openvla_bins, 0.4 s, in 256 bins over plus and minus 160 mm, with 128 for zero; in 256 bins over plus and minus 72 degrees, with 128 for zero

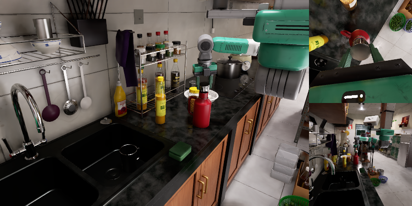R 258 -87 1084, 10 85 52, 99 -10 -2, 52. Base. Camera 1416, -1 -92 -40

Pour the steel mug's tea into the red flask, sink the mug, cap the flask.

127 136 131 128 127 129 98 128 128 128
